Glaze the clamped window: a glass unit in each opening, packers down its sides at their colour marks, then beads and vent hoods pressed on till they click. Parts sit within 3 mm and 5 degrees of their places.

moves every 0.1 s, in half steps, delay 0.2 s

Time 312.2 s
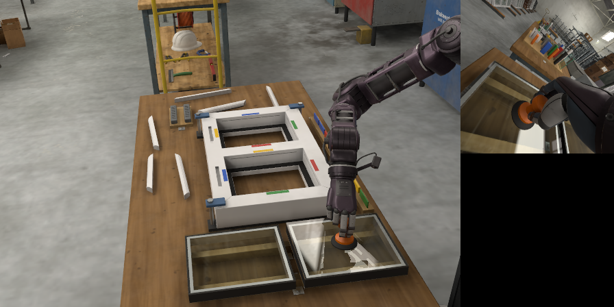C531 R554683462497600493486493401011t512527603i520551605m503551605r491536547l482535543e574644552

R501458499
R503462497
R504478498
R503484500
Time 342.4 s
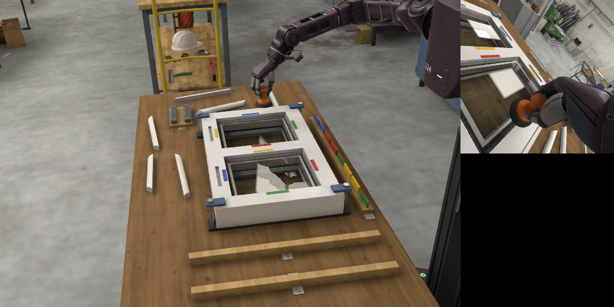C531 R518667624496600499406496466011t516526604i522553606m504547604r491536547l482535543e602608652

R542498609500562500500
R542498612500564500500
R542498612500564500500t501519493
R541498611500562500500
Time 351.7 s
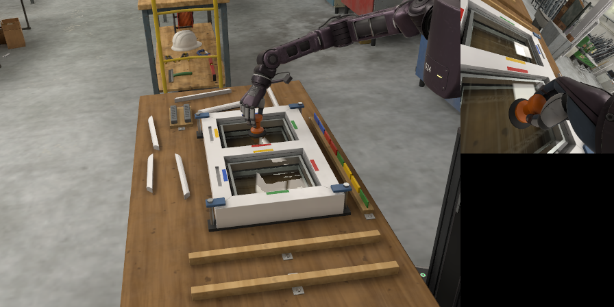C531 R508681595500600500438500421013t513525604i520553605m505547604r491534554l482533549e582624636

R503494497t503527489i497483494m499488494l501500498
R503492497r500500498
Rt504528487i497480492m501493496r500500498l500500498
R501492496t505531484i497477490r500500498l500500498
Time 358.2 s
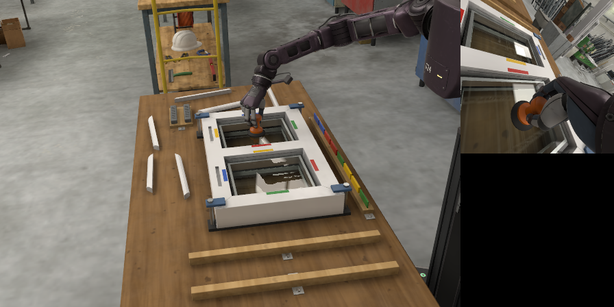C531 R508681594499600499438499421013t512523604i520549605m503549604r492534548l482534544e582624636

Rt505536482i495480491m503483491l500501499
R500512497t505537480i492481490m503481489r500501499
R502506494
R502500494t503536481i493478489
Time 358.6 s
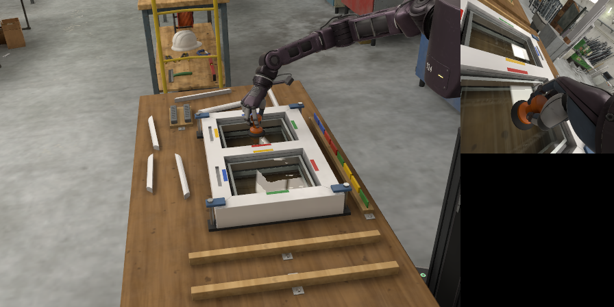C531 R508682595497600497438496422010t515525603i524548605m504548605r491535547l482535543e583624636

R501492496
R501490496
hold
Ri494477488m501479487
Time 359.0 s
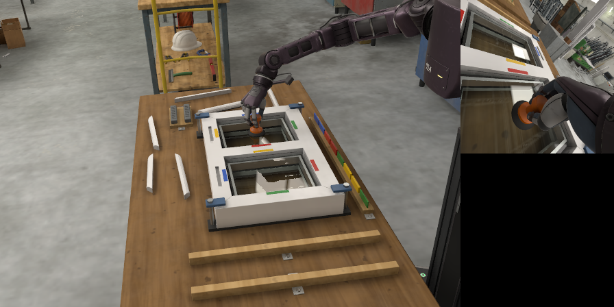C531 R508681594498600497439497421011t513526603i521549605m503549605r492536547l482535543e583624636

R501490496
hold
R502490494
R505492491500502500500
R508492488
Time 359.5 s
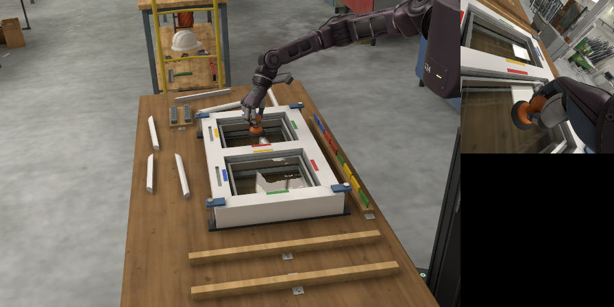C531 R508681594498600497438496421011t513526603i521549605m503549605r492536547l482535543e583624636

R508494488500502500500
R506492490t503535481i494477487
R505492497
R503492503
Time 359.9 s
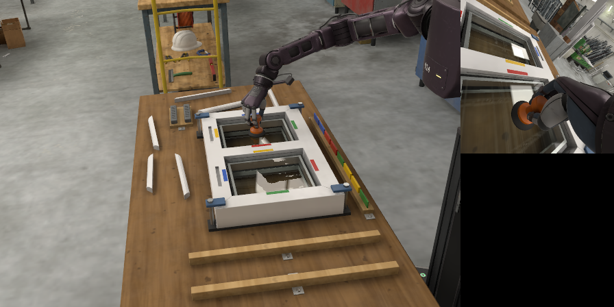C531 R509681593497600497437496422011t513525603i521548605m503549605r492536547l482535543e583624637

R502492507
R501492511
hold
hold
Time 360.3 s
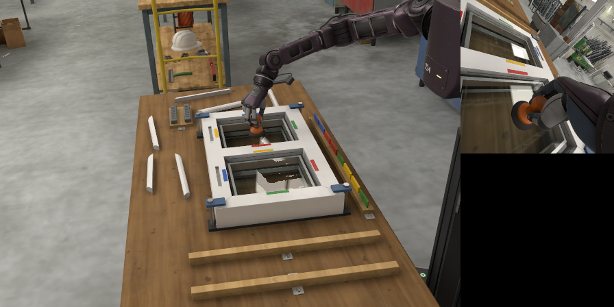C531 R509681594497600497437496422011t513526603i521549605m504549605r492536547l482535543e584624637

hold
R504492498
hold
Rt504535482i494476487m500478486
hold
R504494501
R505494507501504499500
R505496510
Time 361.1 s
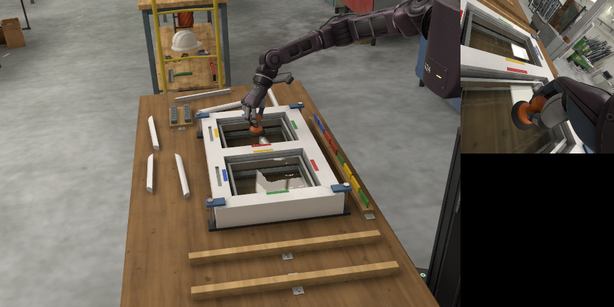C531 R509681595497600497437496422011t512526603i521549605m504549605r492536547l482535543e584624637

hold
R504496504
R504496498
R505496491
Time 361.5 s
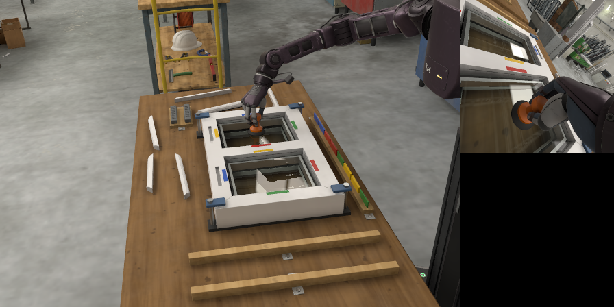C531 R509681596497600497436496423011t512526603i521549605m504549605r492536547l482535543e584624637

R506496487
R505496486
hold
hold
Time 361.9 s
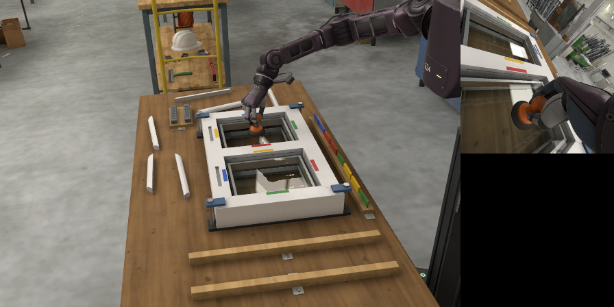C531 R509681595497600497436496423011t512525603i521548605m504549605r492536547l482535543e584624637

hold
hold
R504504493503500497500
R502512494507500493500
R502514494515498486500
